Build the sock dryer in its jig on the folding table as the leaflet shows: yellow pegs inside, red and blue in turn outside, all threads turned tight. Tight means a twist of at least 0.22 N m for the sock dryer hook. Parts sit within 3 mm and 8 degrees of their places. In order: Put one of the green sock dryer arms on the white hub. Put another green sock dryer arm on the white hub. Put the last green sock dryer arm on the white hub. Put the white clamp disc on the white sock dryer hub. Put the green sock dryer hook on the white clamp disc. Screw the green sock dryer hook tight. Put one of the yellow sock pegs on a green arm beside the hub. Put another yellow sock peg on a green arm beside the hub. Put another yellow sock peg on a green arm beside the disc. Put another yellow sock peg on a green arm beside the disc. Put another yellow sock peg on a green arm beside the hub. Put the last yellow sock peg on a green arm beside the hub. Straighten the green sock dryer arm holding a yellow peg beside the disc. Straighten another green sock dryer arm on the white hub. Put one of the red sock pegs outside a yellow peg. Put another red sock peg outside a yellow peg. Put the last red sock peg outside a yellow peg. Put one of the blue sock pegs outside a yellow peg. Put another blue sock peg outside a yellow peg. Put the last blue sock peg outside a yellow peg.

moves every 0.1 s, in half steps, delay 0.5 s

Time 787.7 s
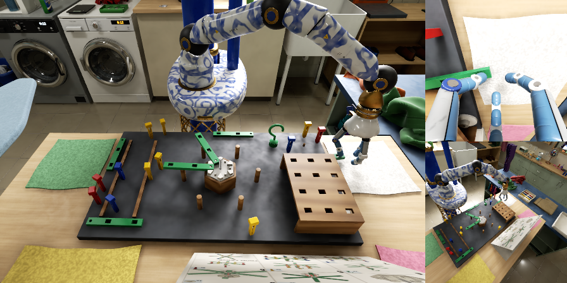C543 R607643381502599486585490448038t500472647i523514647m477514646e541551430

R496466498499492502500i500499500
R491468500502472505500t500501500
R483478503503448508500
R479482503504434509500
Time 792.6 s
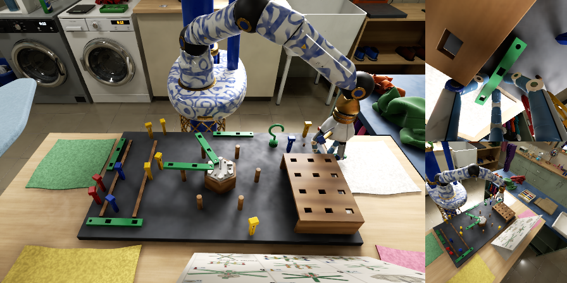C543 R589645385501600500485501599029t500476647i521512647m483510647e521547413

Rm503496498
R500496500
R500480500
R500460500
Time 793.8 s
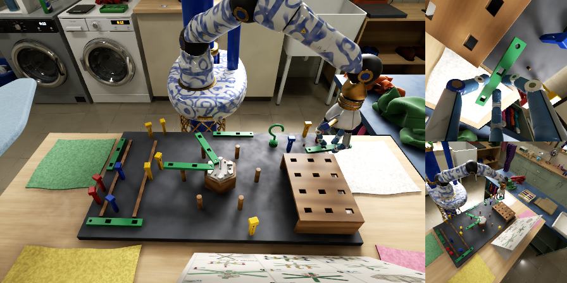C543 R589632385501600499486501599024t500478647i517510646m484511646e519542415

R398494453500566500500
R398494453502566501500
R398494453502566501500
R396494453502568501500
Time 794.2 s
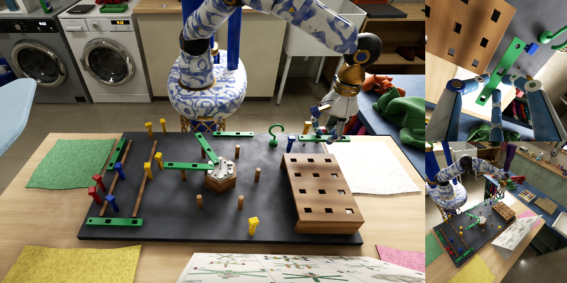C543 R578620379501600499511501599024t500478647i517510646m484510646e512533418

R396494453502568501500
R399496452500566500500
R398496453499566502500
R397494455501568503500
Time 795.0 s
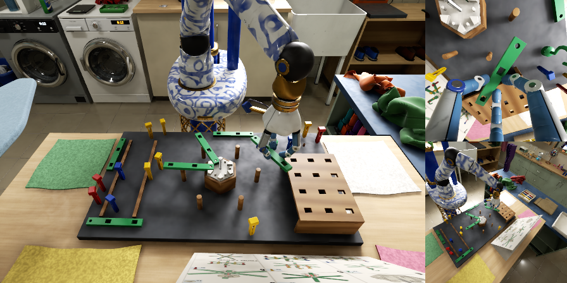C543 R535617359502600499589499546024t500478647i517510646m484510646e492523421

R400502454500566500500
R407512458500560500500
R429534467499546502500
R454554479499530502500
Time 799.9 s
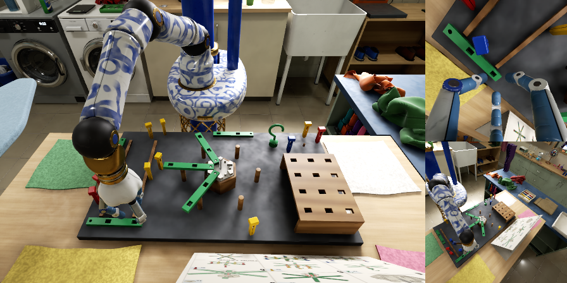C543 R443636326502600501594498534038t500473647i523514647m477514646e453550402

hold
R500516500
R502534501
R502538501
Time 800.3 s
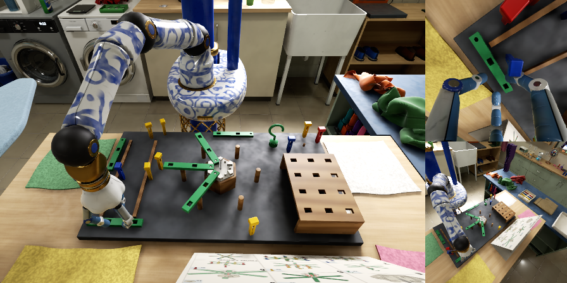C543 R436638323501600499588499548038t500473647i523514647m477514646e449555401

R502528501
R500516500
R500506500
hold
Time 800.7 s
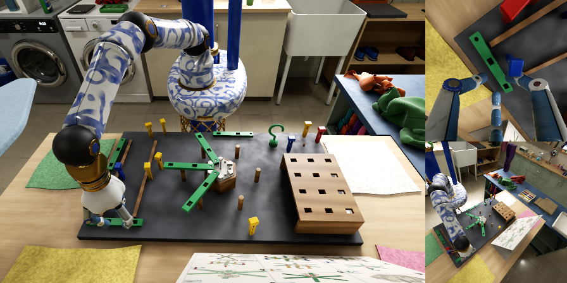C543 R436639323501600499588500548038t500473647i523514647m477514646e449556401

Rt500503500i498499500m502499500
Rt500505500i496498500m504498500
Rt500506500
Rt500506499i496497500m504497500
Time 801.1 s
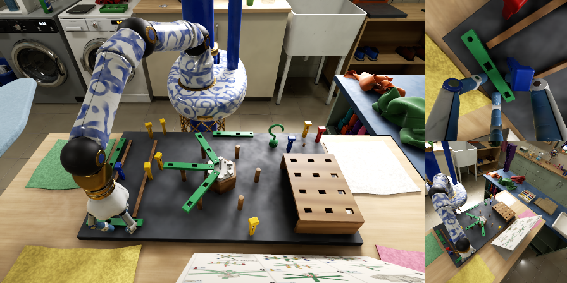C543 R436645323501600499588500548037t500474647i523514647m477514646e449558400

Rt500506499i496497500m504497500
Rt500506500i500499500m504497500
Rt500500499m505498500
Rt500499500m505498500
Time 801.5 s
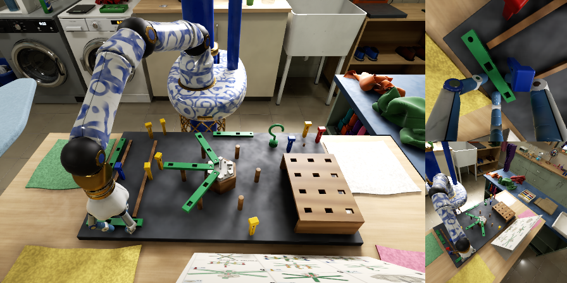C543 R436645323501600499588500548034t500475647i522513647m478513646e449558400

Ri500500499m506498499
Rm506497500
hold
Rm506497499
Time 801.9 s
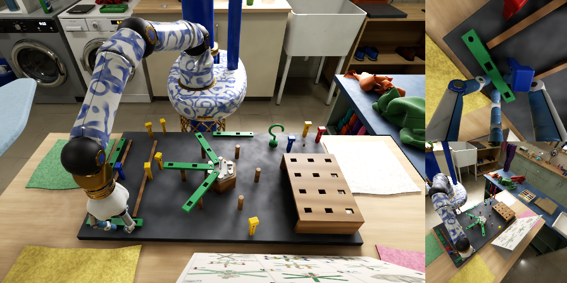C543 R436645323501600499588500548026t500480647i520511647m482510647e449558400

Ri499501500m508497499
Rt500504499i496499499m507497497
Rt500506498i493497498m509496495
Rt500505498
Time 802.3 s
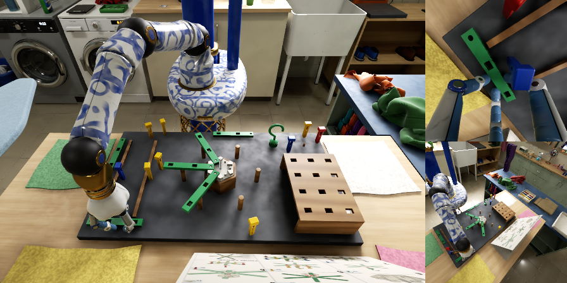C543 R436645323501600499588500548026t500479647i522512647m485508647e449558400

hold
hold
R500480500
R498458499
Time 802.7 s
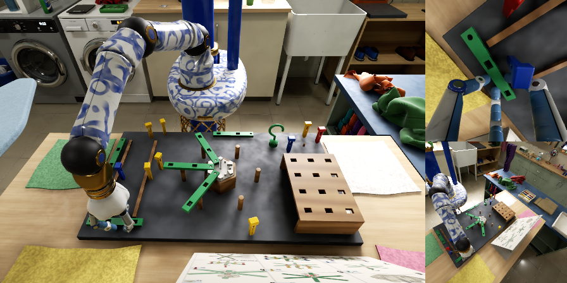C543 R436645323501600499588500548024t500480647i522512647m486507649e449558400

R498436499
R502426501
R516424513502494501500
R534430526502486501500
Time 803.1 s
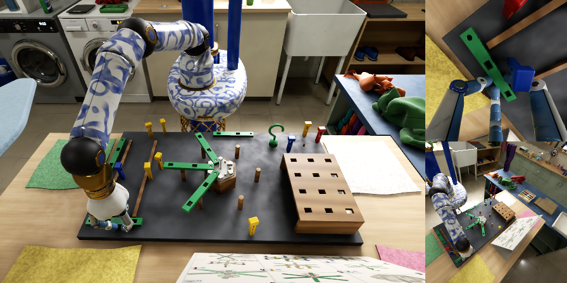C543 R436645323501600499588500548019t500483646i521512646m489505646e449558400

R561452544500478500500
R580474558501472498500
R589486567501468498500
R593488569503466499500
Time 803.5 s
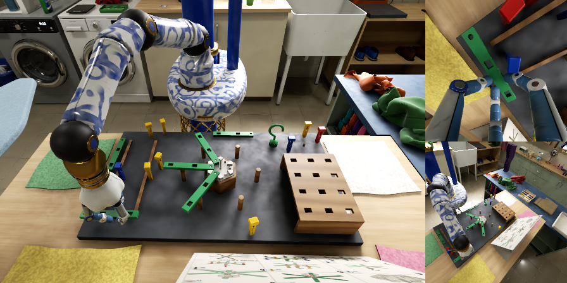C543 R436634323501600499588500548019t500484646i522512647m489504646e449553402

R593488569502468501500
R592488566501468498500
R592488566501466498500
R589488567503466499500
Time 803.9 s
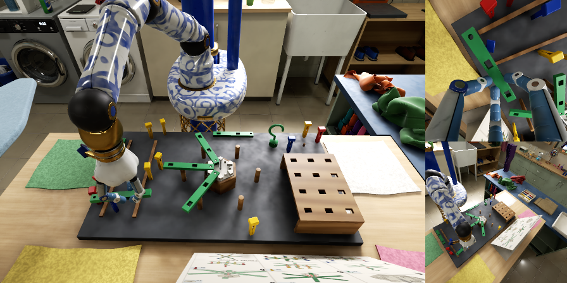C543 R447624332500600499580501560019t500484646i522512647m489504646e453538410

R592488566503468499500
R592488566503468499500
R592488566501466498500
R591488568501466498500
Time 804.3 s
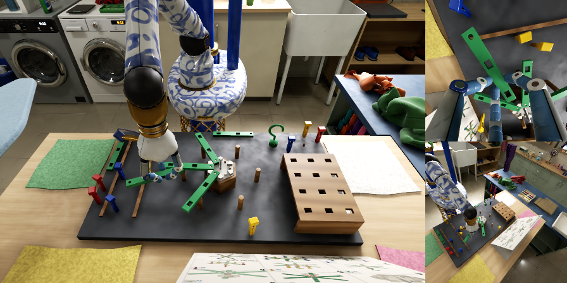C543 R467621346500600499564501577019t500484646i522512647m489504646e459525420

R591488568501468498500
R590490565502468501500
R588496562502470501500
R579508557503472499500
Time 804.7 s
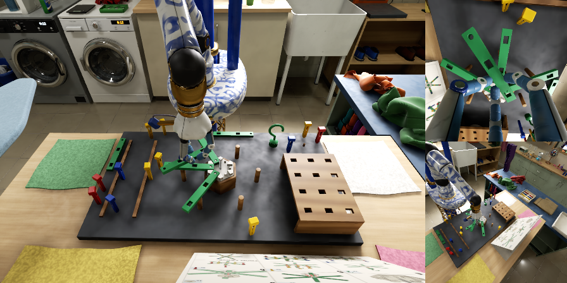C543 R486619360500600499544501590019t500484646i522512647m489504646e466517429

R555530538501480498500
R527550518501490498500
R508554506
R502544501
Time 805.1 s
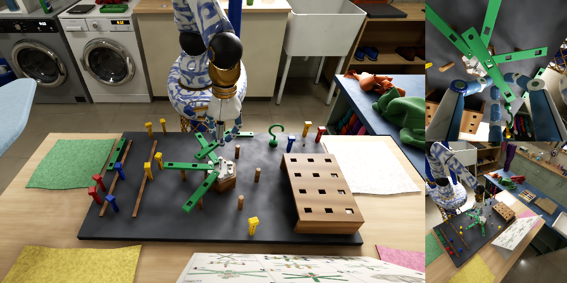C543 R505617374500600499521501598019t500484646i522512647m489504646e472512436

R499524502
R500508500
hold
hold
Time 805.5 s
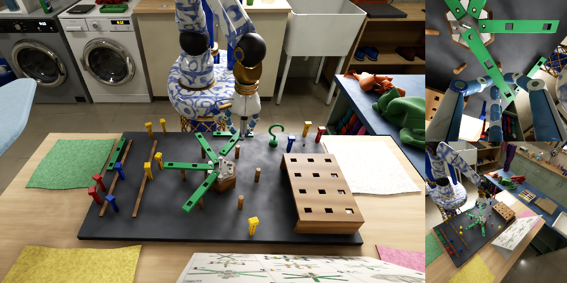C543 R517623383500600500506501600019t500484646i522512647m489504646e476512434

hold
R504504502498500504500
R505508503496500507500
R505512503498500508500
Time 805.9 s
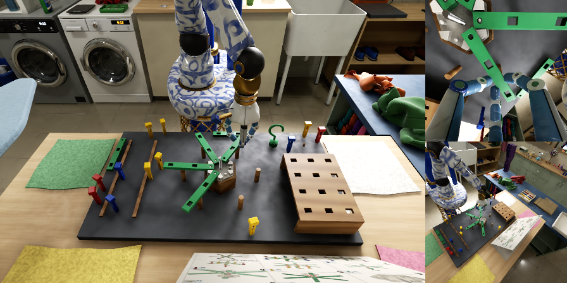C543 R518629383500600500506500600019t500484646i522512647m489504646e477514431

R502512501
R500510500
R500508500
hold
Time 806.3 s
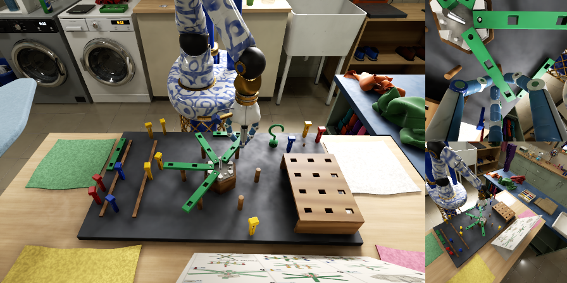C543 R518629383499600499506501600019t500484646i522512647m489504646e477515430

hold
hold
Rt500501500i497499499m503500499
Rt500501500i499500500m501500500
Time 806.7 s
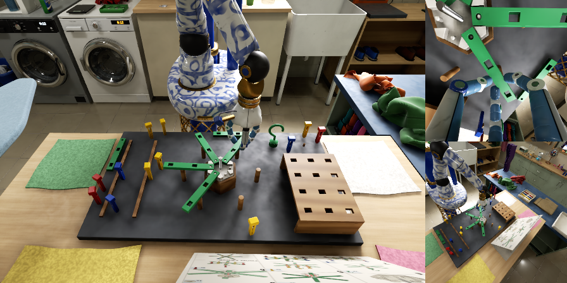C543 R518632383496600499506502600019t500484646i522512647m489504646e479516429

Rt500499500i501500500m499501500
Rt500498500i501501500m498501500
Rt500497500i502501500m498501500
Rt500496500i502502500m497502500
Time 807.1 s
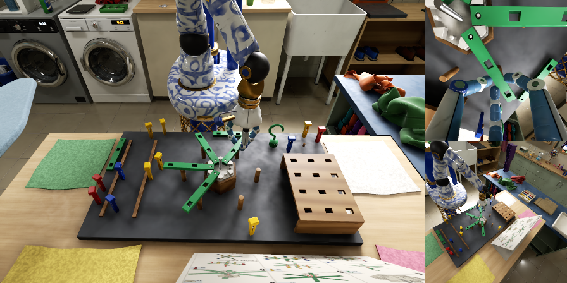C543 R518632383496600499506502600019t500484646i522512647m489504646e479516428

Rt500492500i505503499m490507500
Ri503502499m490508500
Rt500495501i501501500
Rt500497501i498499501m496504501
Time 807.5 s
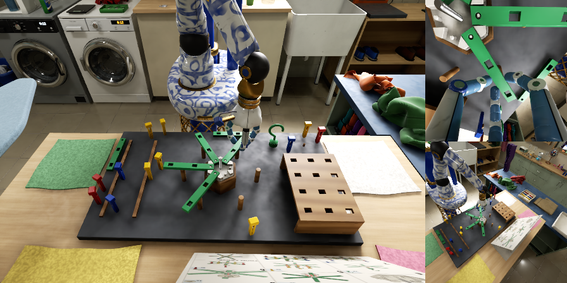C543 R518632383496600499506502600022t500482646i524513647m487505646e479516428

R496490500500502500500t500501501i496498501m501500501
R489474499500504500500t500502500i495498500
R468464502498514499500t500503499i496498498m503498499
R440464504499526497500t500501500i497499500m501500500
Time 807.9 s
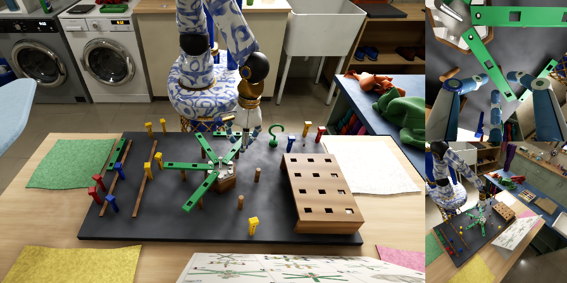C543 R518632383496600499506502600035t500475646i527515646m480510646e479516428

R415476504499536497500i499499500
R400492504501542498500
R393504504500546500500
R390508505500548500500
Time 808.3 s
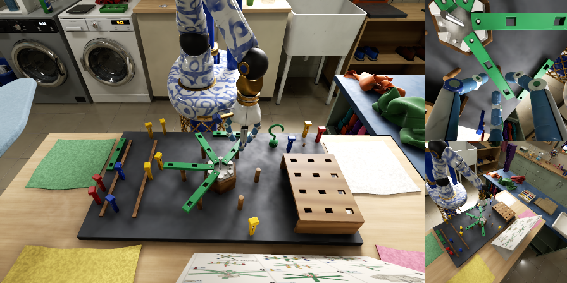C543 R517629383496600498508502600035t500475647i523513647m478512647e479515430

R389508507500548500500
R389510507500546500500
R390510505500546500500
R391510504500548500500
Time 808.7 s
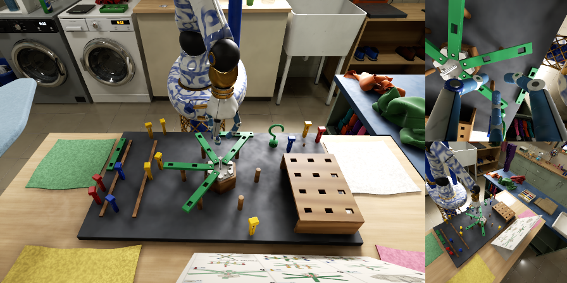C543 R501625384498600498531502595033t500475647i522512647m479512647e474510440

R390510505500548500500
R390512505500546500500
R390512505500546500500
R389510503500548500500
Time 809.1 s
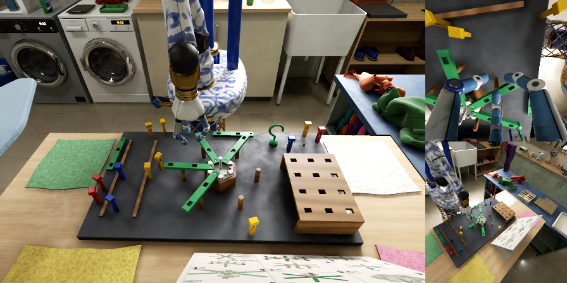C543 R475627385498600499565502576033t500475647i522512647m479513647e468509444

R390510505500546500500
R393512504499546502500
R400516504499544502500
R409522504500538500500e466524479
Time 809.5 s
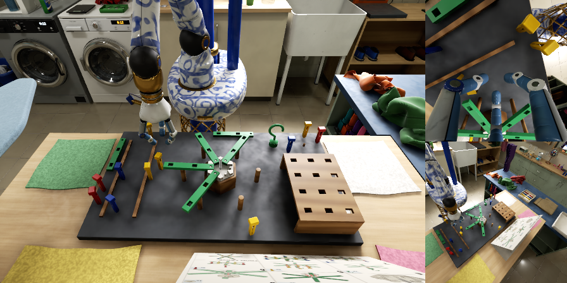C543 R452629386500600499587501549033t500475647i522512647m479513647e461510444

R428528504500530500500e470524479
R454532502499520502500
R477526502499510502500
hold
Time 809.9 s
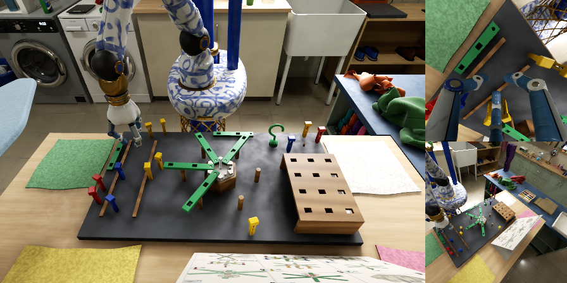C543 R428632387500600499599500517033t500475647i522512647m479513647e452513442

hold
hold
hold
R501516498500502500500
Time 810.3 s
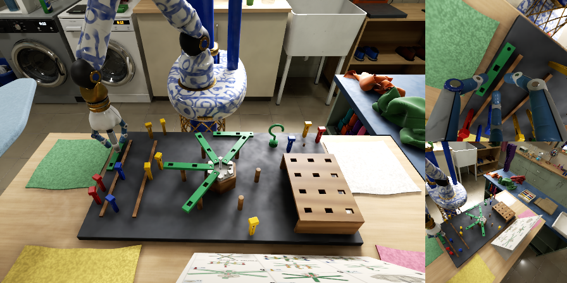C543 R415638388501600499600499498033t500475647i522512647m479513647e445518438

R501532498
R501536498
R500528500
R500516500
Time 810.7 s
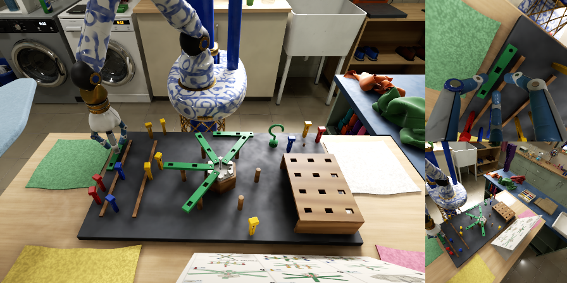C543 R414639388500600499600500497033t500475647i522512647m479513647e445519437

hold
hold
Rt500503500i497499500m502498500
Rt500505500i495498500m504497500
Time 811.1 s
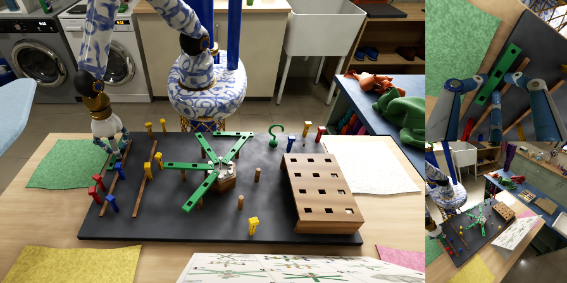C543 R415644387500600499600499496033t500475647i522512647m479513647e443521435

Rt500505500
Rt500500499i499500500m505497500
Rt500500499m506497499
R499502502m506496499
Rm506496499
R499502502502500501500m506496499
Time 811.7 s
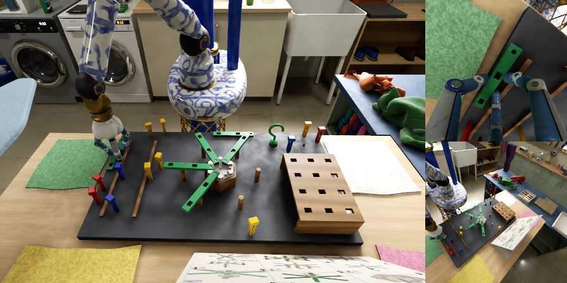C543 R415646387500600499600500496031t500477647i521511647m480512647e442522434

Rm507496499
Rm507495499
Rt500504499i495497498m506496497
Rt500506498i493496497m508495495
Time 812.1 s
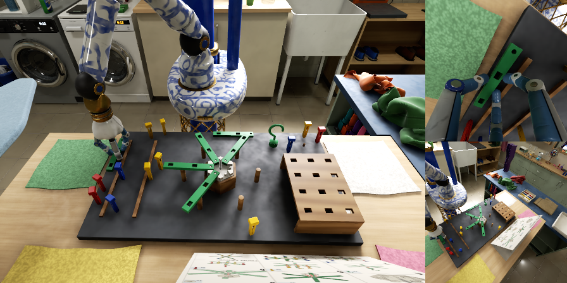C543 R415646387500600499600500497029t500477647i520511647m481511648e442522434

hold
Rt500506498
Ri498497499m502495499
Ri499497499
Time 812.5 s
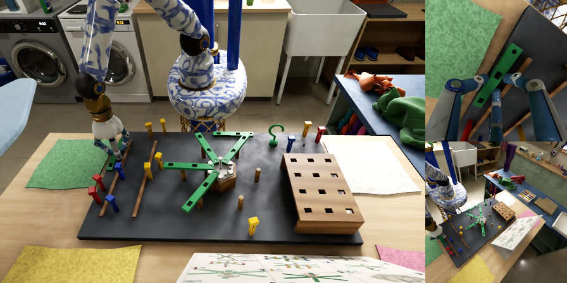C543 R415645387500600499600500497028t500477647i520511647m483510649e442522434

hold
R500496500
R500480500
R500462500i499496500m501494499
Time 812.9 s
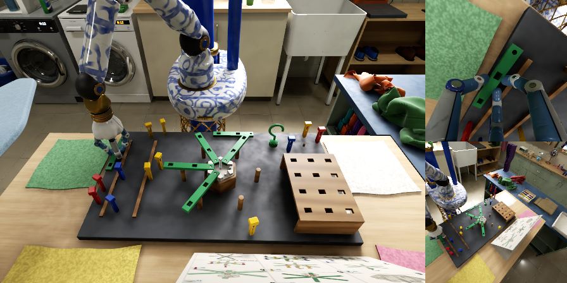C543 R414646387500600499600500496022t500477647i516510645m487509646e442522434

R505440498
R513426493500498500500
R525422486500496500500
R539426479500494500500
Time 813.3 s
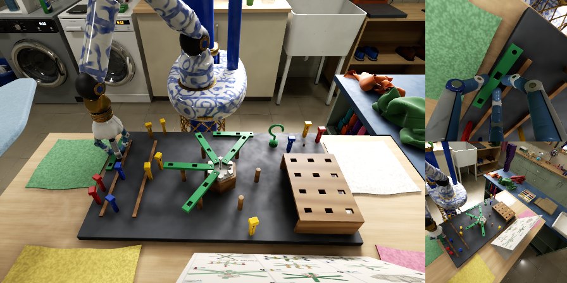C543 R414646387500600499600500496022t500477647i516510645m487509647e442522434

R559438471501490498500
R573452465501488498500
R586468458501488498500
R592478454500488500500
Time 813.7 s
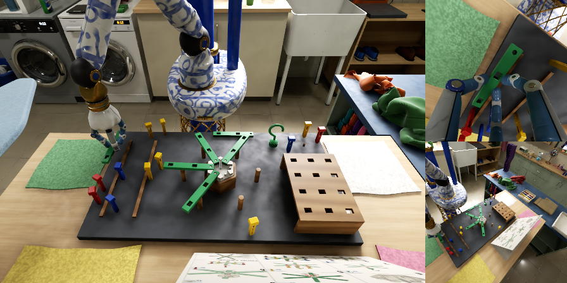C543 R416634387500600499600500497022t500477647i516510646m486508647e447517439

R598486453500486500500
R599490454501484498500
R600490452501484498500
R598490451500486500500
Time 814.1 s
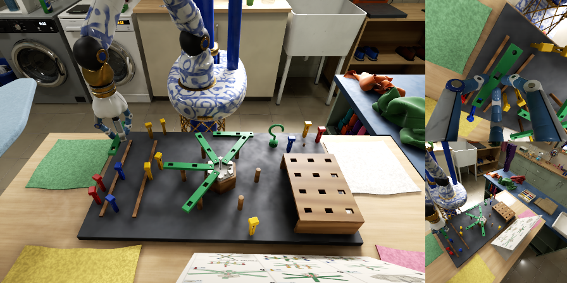C543 R428621381500600499600500504022t500477647i516510646m486508647e455512443

R598490453500486500500
R598490453499486497500
R598488453499486497500
R599490454498486499500
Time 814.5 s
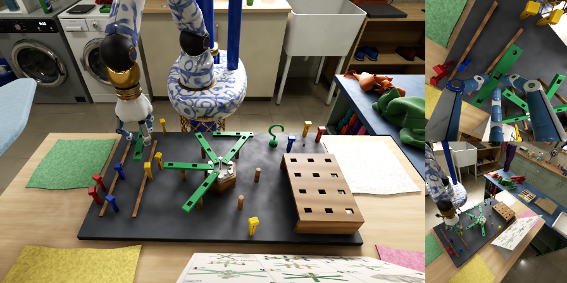C543 R448617372500600500599500514022t500477647i516510646m486508647e461512440

R600490452498484499500
R600490452498484499500
R595494454500486500500
R594502455498488499500
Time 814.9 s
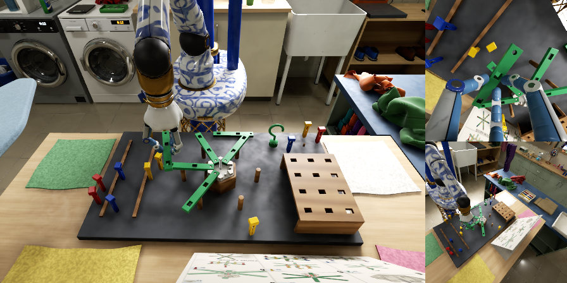C543 R469615361500600500597500524022t500477647i516510646m486508647e466514433

R583520459498488499500
R571534466498490499500
R550550476498492499500
R532558485
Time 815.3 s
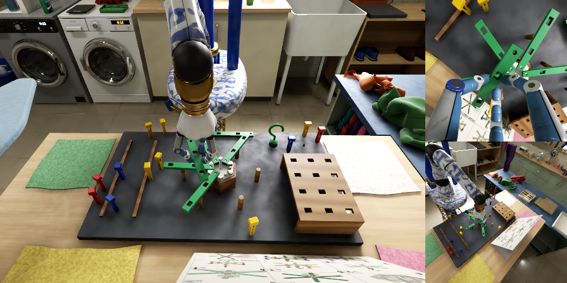C543 R490613352500600500594500535022t500477647i516510646m486508647e472519424

R518554491498498499500
R507544495
R503524499
hold
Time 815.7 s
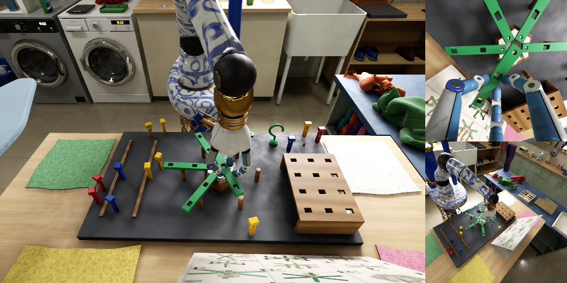C543 R508616343500600500591500543022t500477647i516510646m486508647e480527414

hold
hold
R501506503503496499500
R503510504503492499500
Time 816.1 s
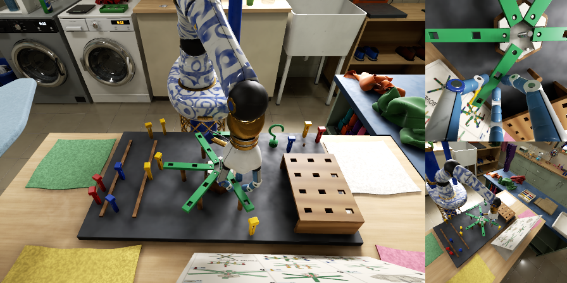C543 R513626340500600500590500544022t500477647i516510646m486508647e483533409

R502512501
R500510500
R499510502500498500500
R499508502
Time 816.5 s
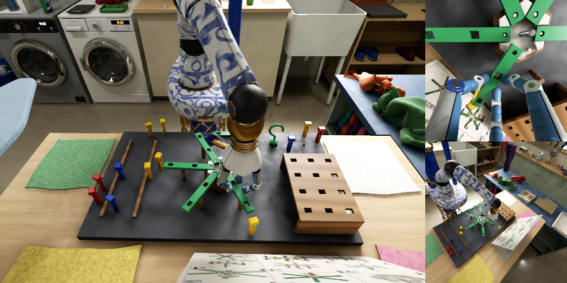C543 R513628340501600499590500544022t500477647i516510646m486508647e483533409

R500506500
R500502500
hold
hold
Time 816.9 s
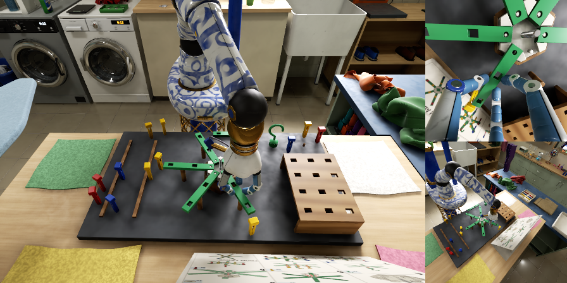C543 R513631341501600500588499548022t500477647i516510646m486508647e482535408

Rt500505498i500497499m501497499
Rt500502500i500499500m500499500
Rt500499500i501500500m499500500
Rt500499500i501501500m499501500
Rt500498500i502501500m498501500
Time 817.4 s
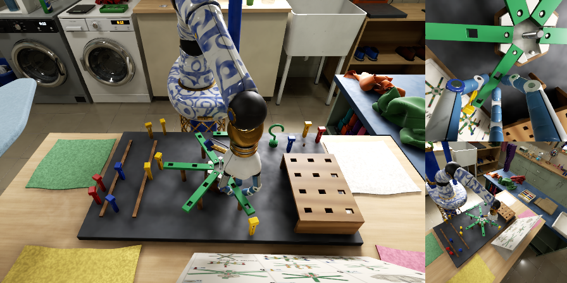C543 R513632341501600500588499548023t500476647i516510646m486509647e482535408

Rt500498500i503501500m497501500
Rt500495499i506503500m493503500
Ri506503500m491504499
Rt500499499
Rt500501500m496502500
R500496500
R500484500
R500472500
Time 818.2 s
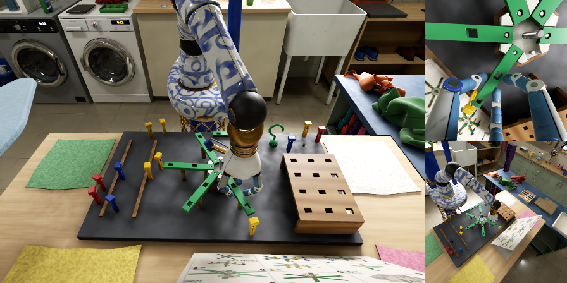C543 R513632341501600501588499548033t500472647i520512646m482511647e482535408

R499466502
R500466500
R500478500
hold
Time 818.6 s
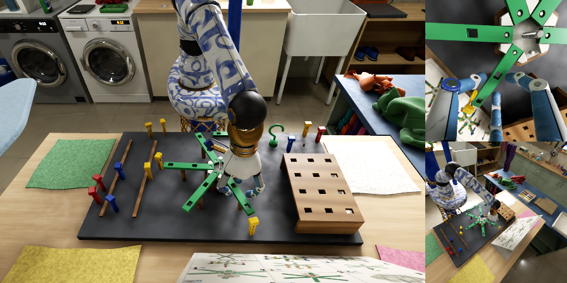C543 R513631341501600501588499548039t500472647i523514646m476514647e482535408

hold
hold
B500502500
B500507500
